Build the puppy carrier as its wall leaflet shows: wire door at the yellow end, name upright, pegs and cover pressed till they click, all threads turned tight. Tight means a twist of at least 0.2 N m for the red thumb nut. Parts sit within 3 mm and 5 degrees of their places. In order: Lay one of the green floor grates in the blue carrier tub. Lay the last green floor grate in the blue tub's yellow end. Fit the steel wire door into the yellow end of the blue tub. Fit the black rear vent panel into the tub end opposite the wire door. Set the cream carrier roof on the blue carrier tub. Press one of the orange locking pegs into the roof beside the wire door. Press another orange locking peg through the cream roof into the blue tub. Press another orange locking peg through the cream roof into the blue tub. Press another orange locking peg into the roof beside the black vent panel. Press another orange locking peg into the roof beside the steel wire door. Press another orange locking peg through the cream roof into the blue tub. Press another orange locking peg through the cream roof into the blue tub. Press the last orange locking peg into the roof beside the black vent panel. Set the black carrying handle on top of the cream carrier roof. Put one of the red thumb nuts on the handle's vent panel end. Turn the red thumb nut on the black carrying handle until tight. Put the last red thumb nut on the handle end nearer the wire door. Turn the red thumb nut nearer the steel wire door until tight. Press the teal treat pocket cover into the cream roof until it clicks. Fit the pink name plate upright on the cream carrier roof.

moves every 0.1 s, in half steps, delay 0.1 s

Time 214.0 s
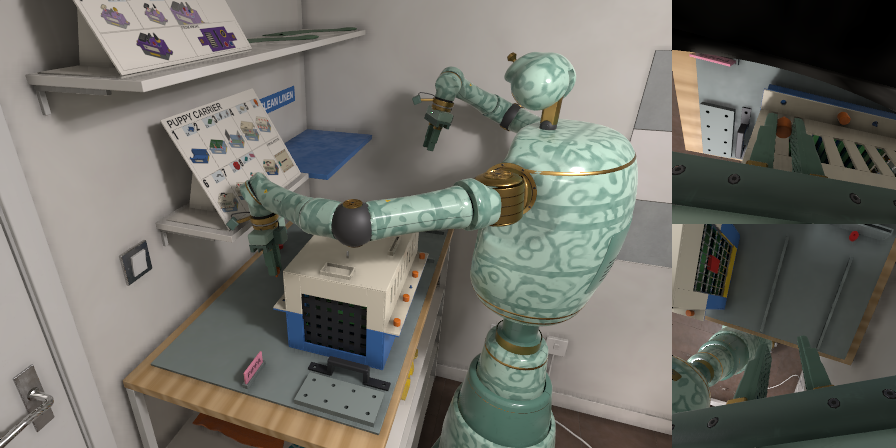C527 R575618616476597496484500599030e650597638 L460659497511599496534500594017e508603451

hold
L504520499
L509540496
L512554495
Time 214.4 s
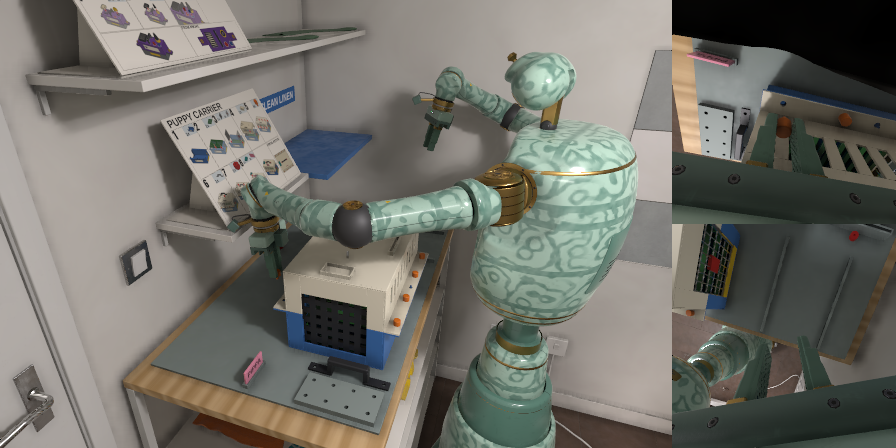C527 R575618616476597496484500599030e650597638 L461663496511599496534500594017e508604450

L514558494
L514548496e502510492
L512534495
L507520496
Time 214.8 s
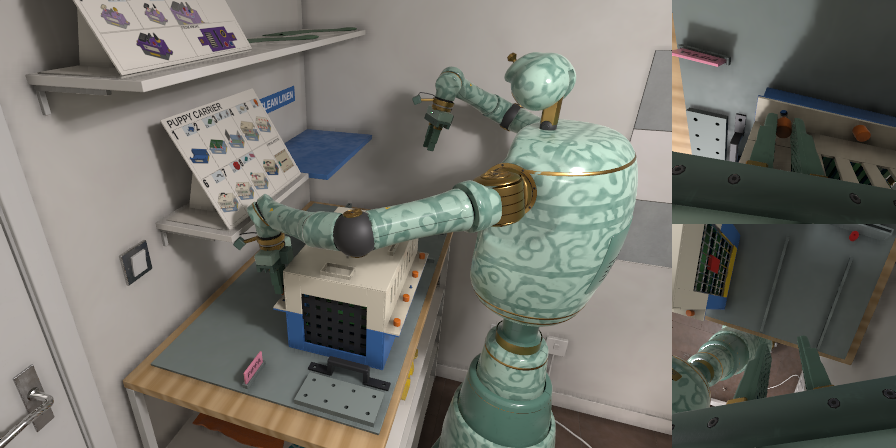C527 R575618616476597496484500599030e650597638 L464674495511599496534500594017e509607448

L502510499
L500510500
L500512500
L502508501
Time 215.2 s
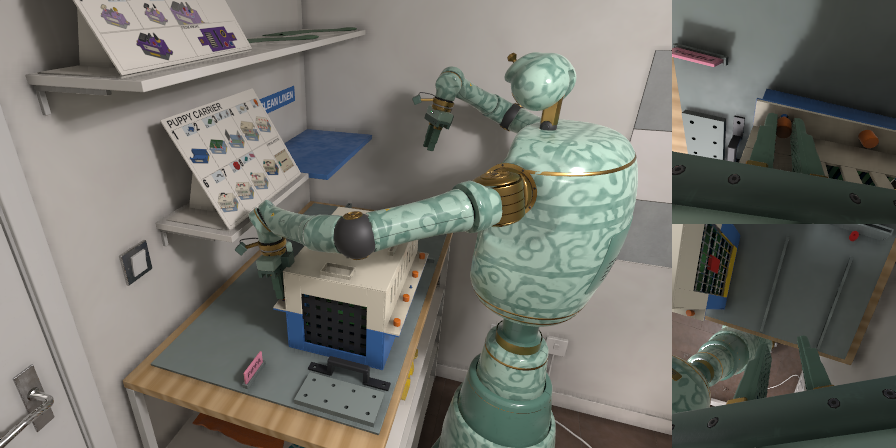C527 R575618616476597496484500599030e650597638 L464677495512599496534500594017e509608448

L502502501500500500500
hold
hold
L502508501
L502516501
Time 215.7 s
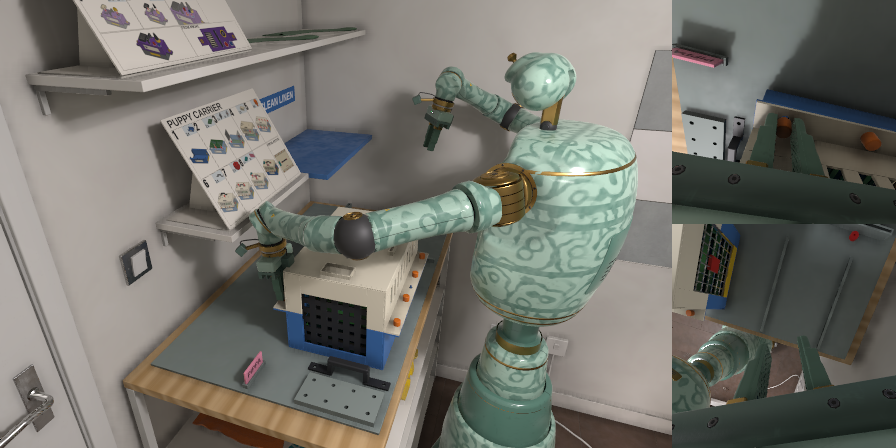C527 R575618616476597496484500599030e650597638 L464678495511599495535500594017e509609449

L502522501
L502524501
L502528501
L502530501
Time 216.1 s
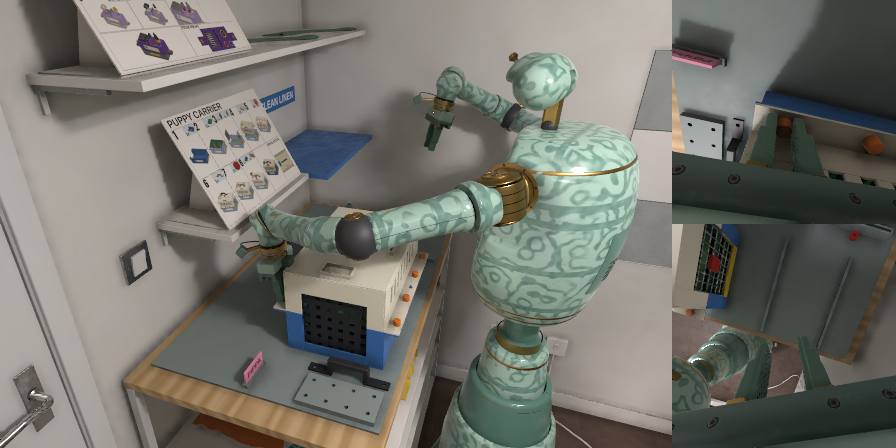C527 R576618615476597496484500599030e650597638 L464679495511599496534500594017e509609449

hold
hold
L502512501
L502502501
L502500501
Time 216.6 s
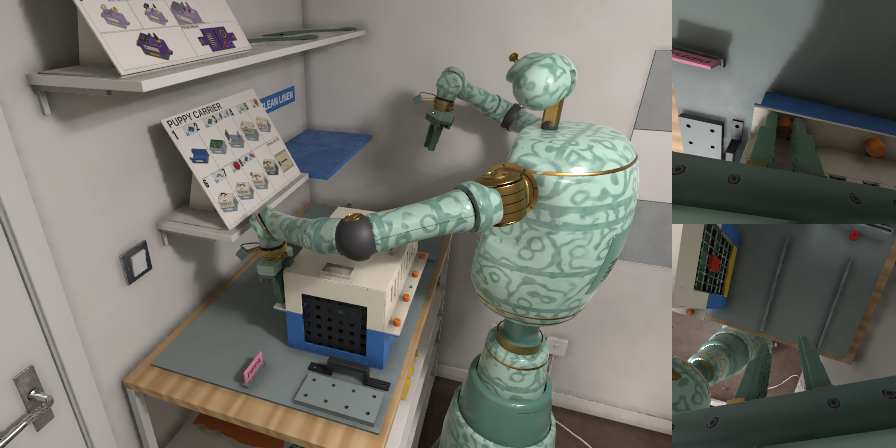C527 R575618615476597496484500599030e650597638 L464680495511599496535500594017e509610449

hold
hold
L502500501500500500514
hold
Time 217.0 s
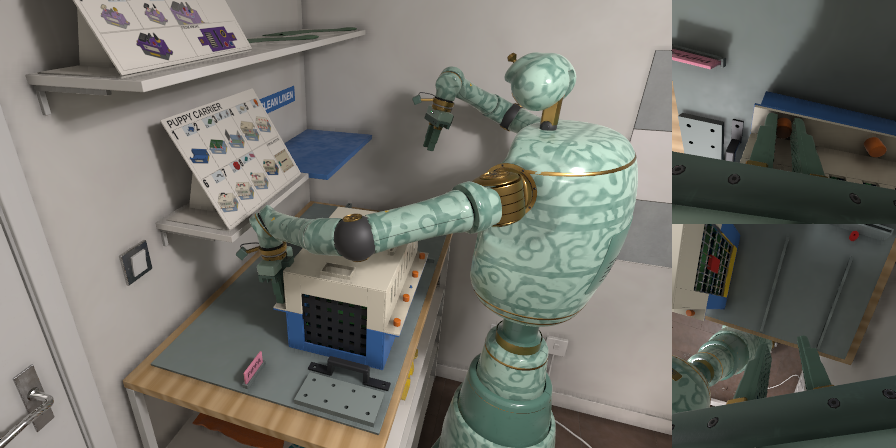C527 R575618616476597496484500599030e650597638 L464680495511599496535500594017e509610449

hold
L500500500
L498490501
L496472501
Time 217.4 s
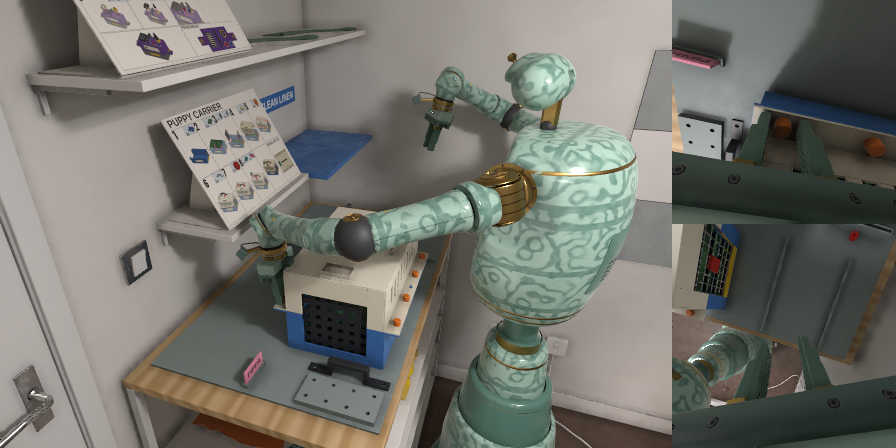C527 R575618616476597496484500599030e650597638 L464679495511599496535500594031e509609449

L495448503
L495426503
L496408501
L498398499
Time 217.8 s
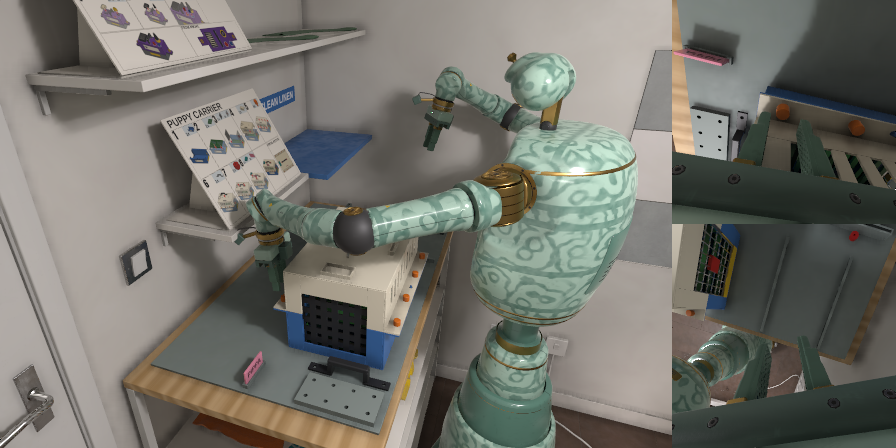C527 R575618616476597496484500599030e650597638 L462664496511599496535500594031e509604448

L500402500
L502410501
L502430501
L500452500
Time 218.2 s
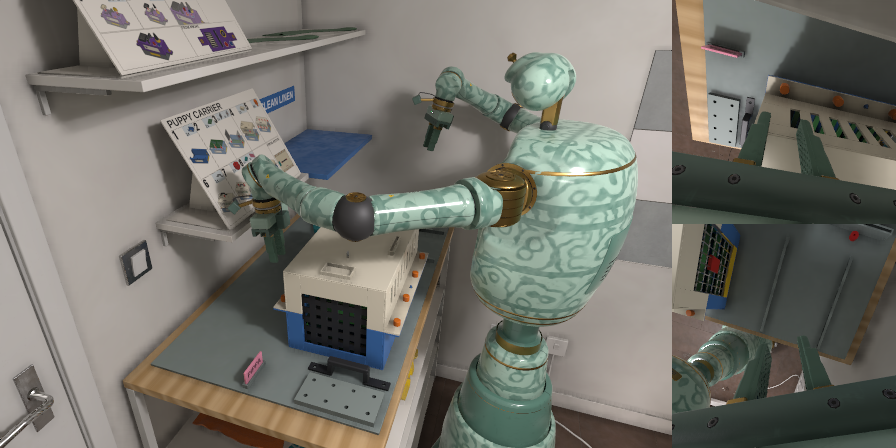C527 R575618616476597496484500599030e650597638 L463645496511599496535500594031e509596448

L500472500
L500488500
hold
hold
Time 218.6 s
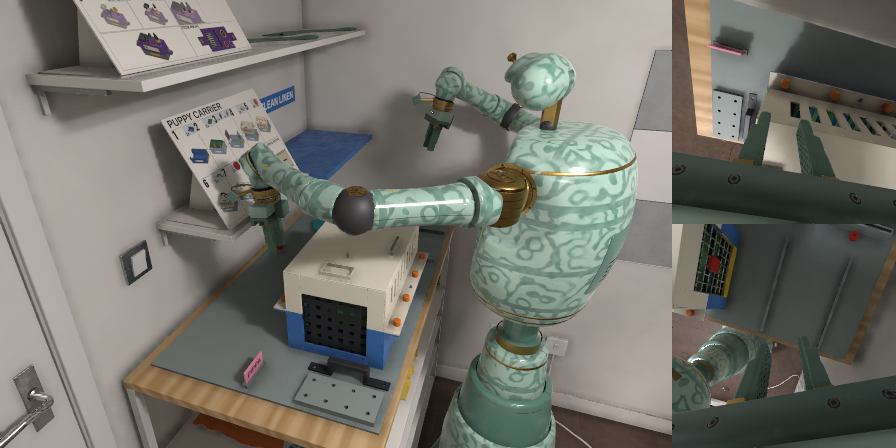C527 R575618616476597496484500599030e650597638 L462641496511599495535500594031e509595449

hold
hold
L502500499
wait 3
L506496514504510501500
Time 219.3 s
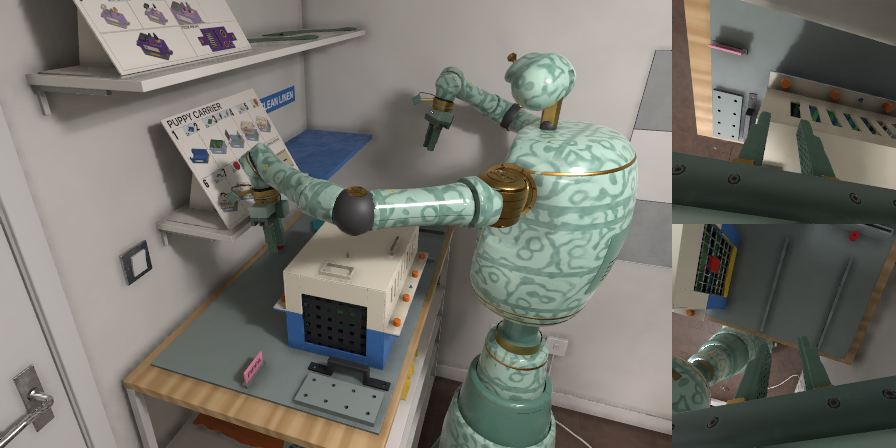C527 R575618616476597496484500599030e650597638 L463641496511599495535500594031e509595448

L514494531507522504500
L521490550510536509500
L527486566513546512500
L530484575516552511500
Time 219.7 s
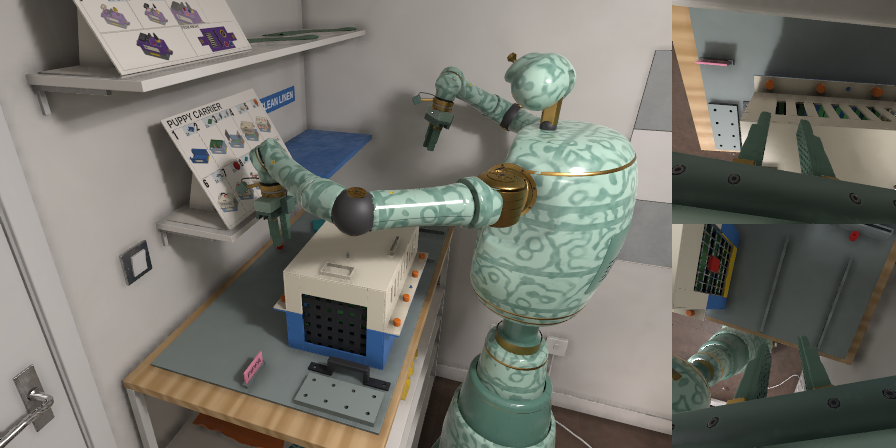C527 R575618616476597496484500599030e650597638 L467639506505600501557497582031e508595449

L530482575516552511503
L530482575515554513500
L531484578517554513500
L532484576518552511500
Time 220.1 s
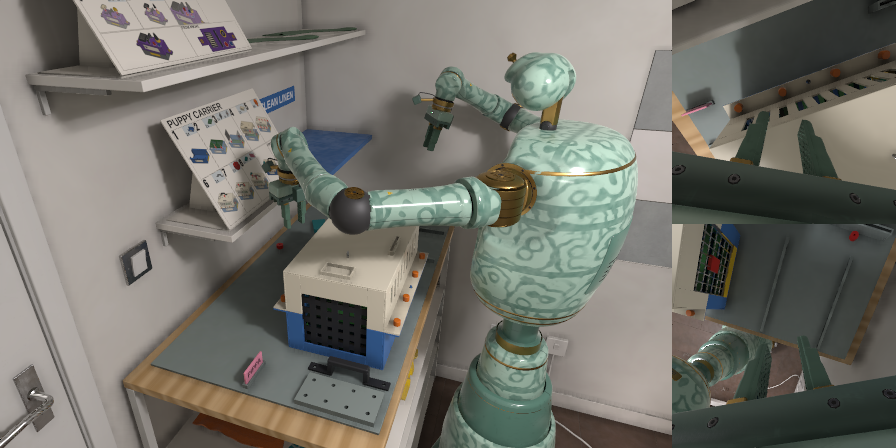C527 R575618616476597496484500599030e650597638 L473635523498599512585495552034e507597453

L533484574516552511500
L530484569514548510500
L526486560512542510500
L519490543510530507500
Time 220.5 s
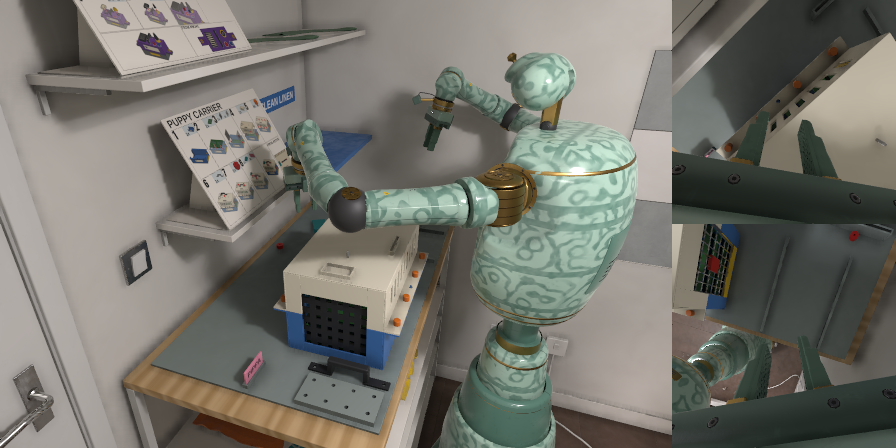C527 R575618616476597496484500599030e650597638 L480632538497597523598499517034e506599460

L513494527507520504500
L507496512
hold
L500498500500500500500
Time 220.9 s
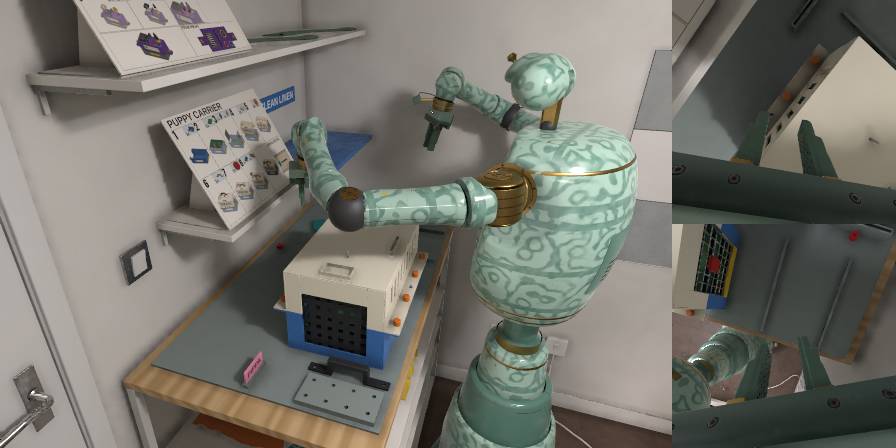C527 R575618616476597496484500599030e650597638 L482631542497596526600501508034e506600461

hold
B499500501
B494503509
B484508524
L502498492 B473512541
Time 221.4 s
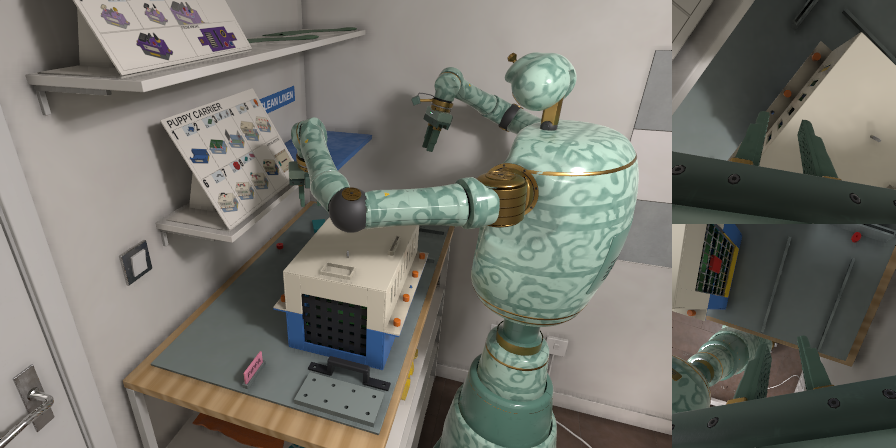C527 R573618612476597495481501598030e647597635 L482632535496597526599501511034e509600454

B464516553
B458518561
B456519564
B458517561
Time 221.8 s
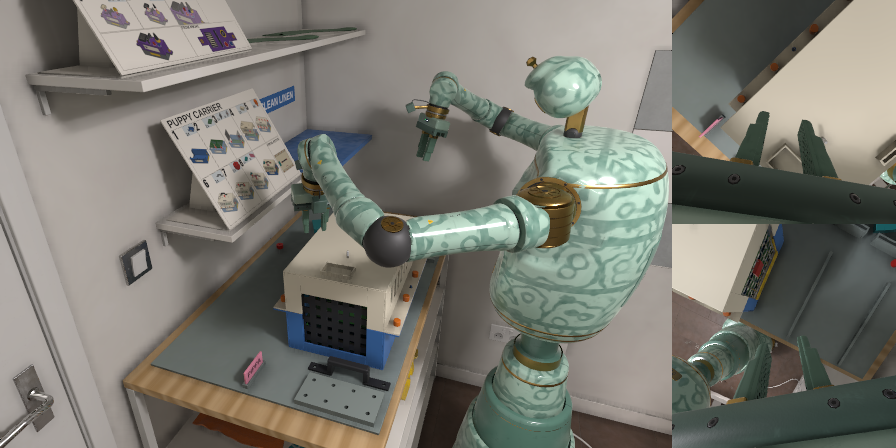C527 R565618581477597491464500593030e633597619 L489631490492596525596501529034e530600417

B464515553
B472512542
B483508526
hold
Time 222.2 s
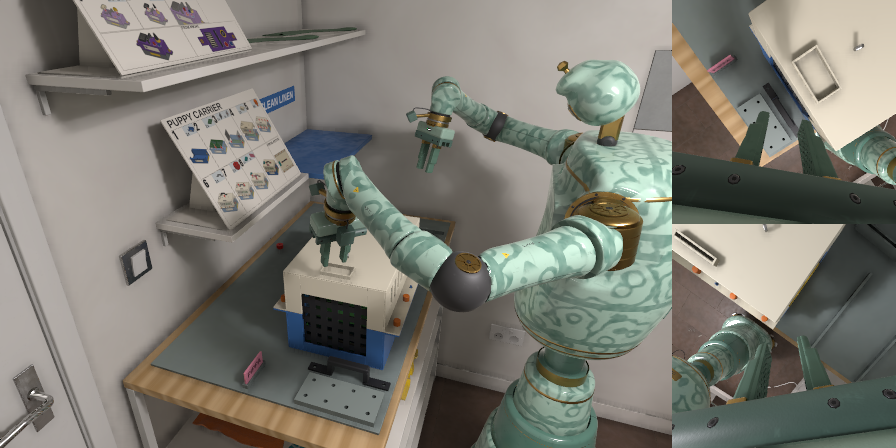C527 R563617560478597489452499588030e625597607 L499631459488596525591501541034e549600392

hold
hold
hold
hold
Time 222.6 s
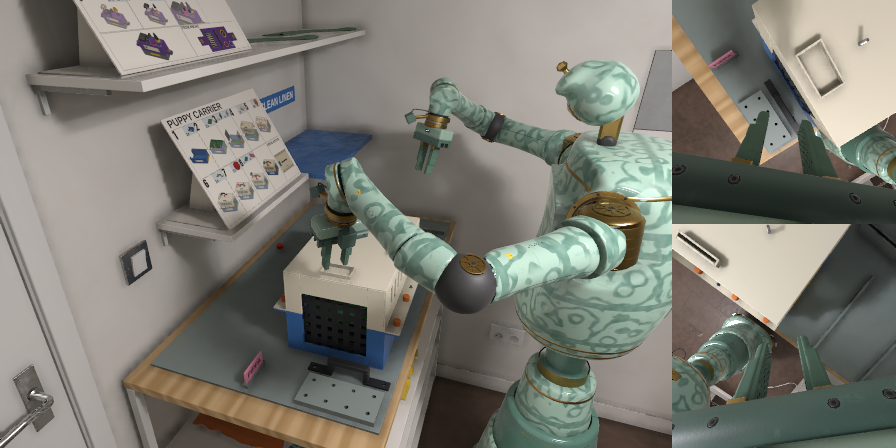C527 R562618561479597488452500588030e625597607 L499632461489596524591501541034e549600393

hold
hold
hold
hold
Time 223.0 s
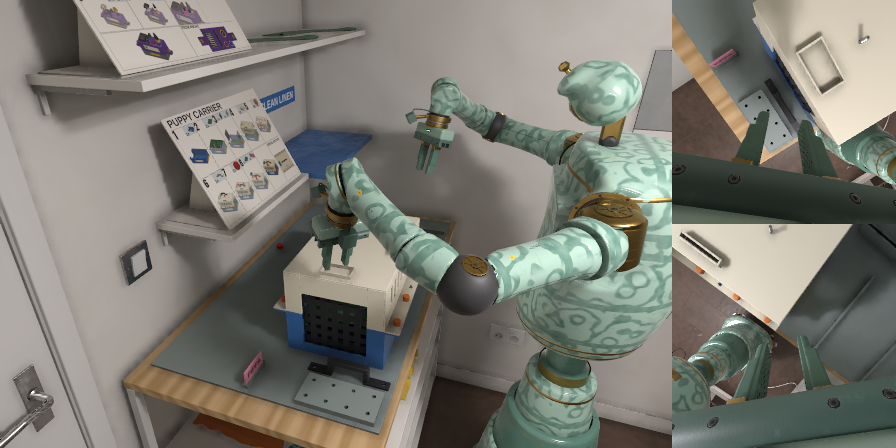C527 R562618561479597488452500588030e625597607 L499631460489596524591501541034e549600393

hold
L501524488500510500500
L502552480500522500540
L502586473498534499540
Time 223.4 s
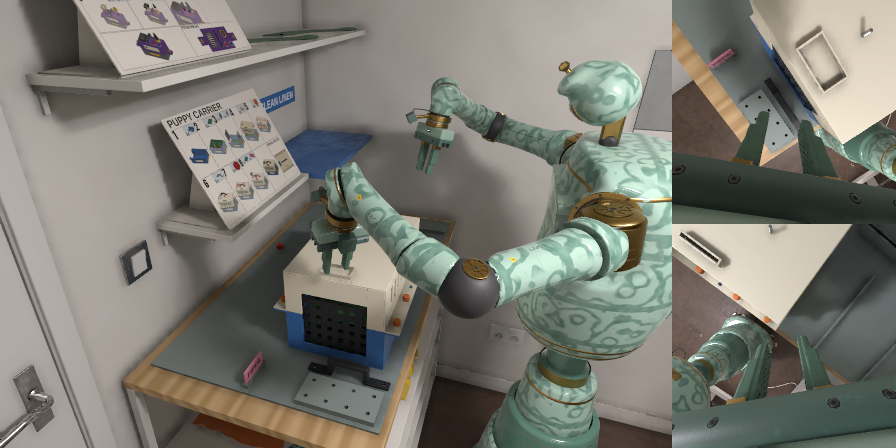C527 R562618561479597488452500588030e625597607 L499637458491596525594501534038e550603391

L506612473498544499540
L511630482501548498540
L516632496500546500532
L521630508500544500500
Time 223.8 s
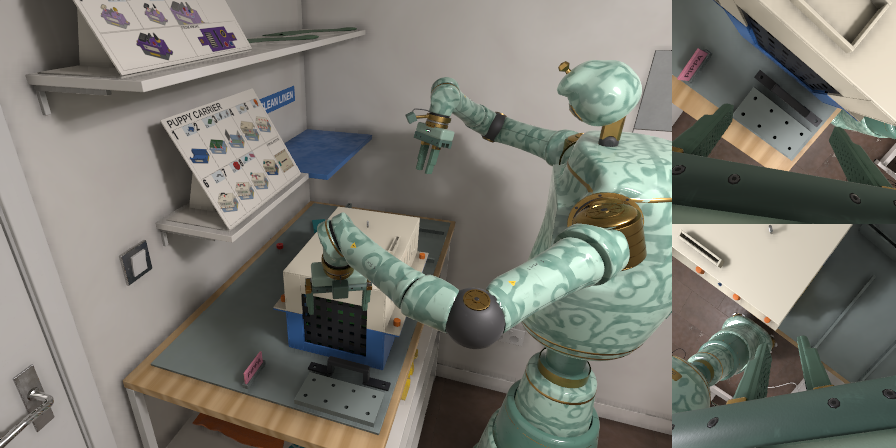C527 R562618561479597488452500588030e625597607 L501664454500597526600500500110e553616389

L521626512500544500500
L521614512500540500500
L520600510500534500500
L514572508499524502500
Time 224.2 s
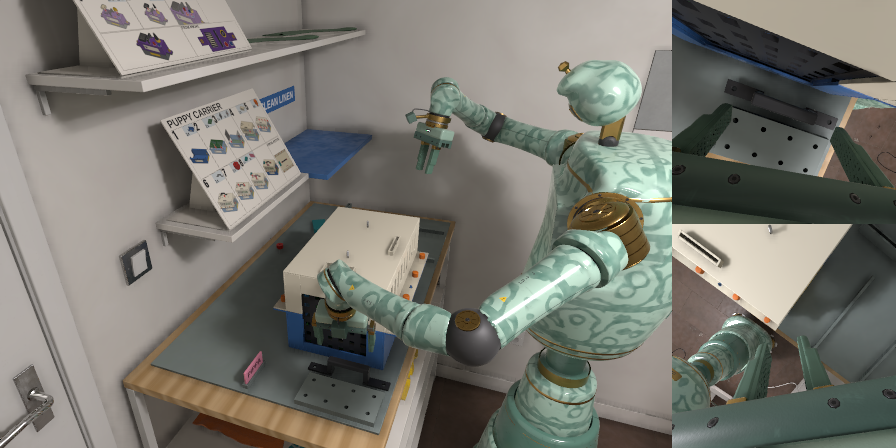C527 R562618561479597488452500588030e625597607 L505689457508596525596499471110e554628395

L509548505499516502500
L506524502500508500500
L502506501
hold
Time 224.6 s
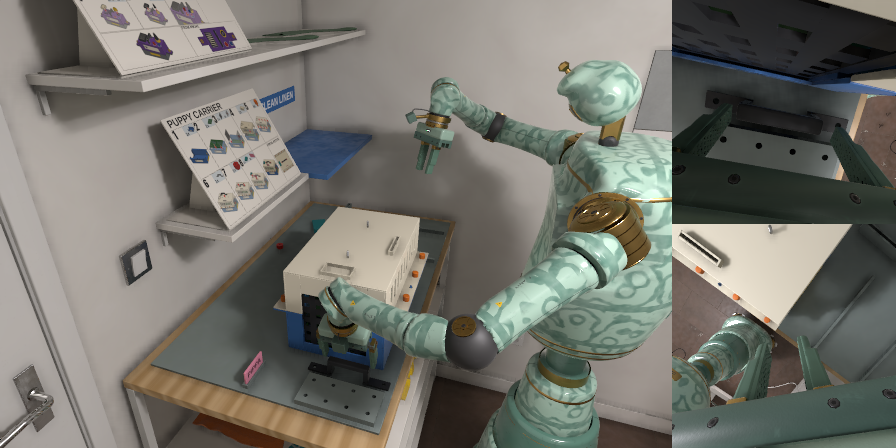C527 R562618561479597488452500588030e625597607 L506696458510596524593500464110e555631397

hold
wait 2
L500496500
hold
hold
